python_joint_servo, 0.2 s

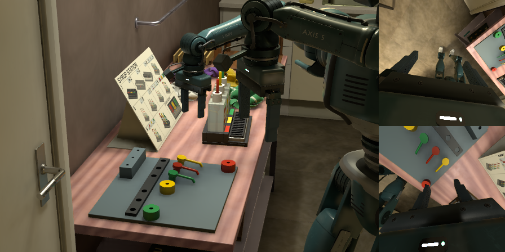R joints 81 96 -92 112 -93 80 -9, 326 -475 199, 0 0 -100, 42 -91 0, 58. L joints 126 43 -103 98 117 -98 53, 436 202 438, 0 0 -100, 0 -100 0, 110. Torso joints 462. Base. Camera 909 1178 884, -30 -87 -39, -95 33 0
right.servo_j([1.422, 1.676, -1.599, 1.959, -1.623, 1.403, -0.149])
right.gripper.move(0.058)
left.servo_j([2.200, 0.759, -1.805, 1.707, 2.044, -1.717, 0.931])
left.gripper.move(0.110)
torso.move(0.462)
base.move(0.000, 0.000, 0.000)

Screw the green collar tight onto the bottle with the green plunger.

right.servo_j([1.393, 1.552, -1.605, 1.944, -1.651, 1.376, -0.202])
